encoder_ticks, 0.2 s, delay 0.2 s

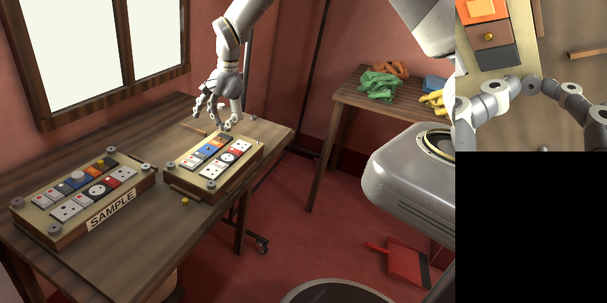R joints -26 43 -22 98 10 48 -24, 632 88 95, 3 0 -100, 100 6 3, 20, tips 0 -23 175, 30 95 176, 0 20 178, -30 95 176. Torso joints 768. Camera 4 662 566, 59 -57 -57, -66 -75 7
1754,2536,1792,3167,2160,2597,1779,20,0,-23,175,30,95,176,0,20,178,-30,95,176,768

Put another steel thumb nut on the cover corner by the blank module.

1755,2539,1794,3167,2163,2592,1780,5,0,-17,173,30,95,176,0,9,174,-30,95,177,768
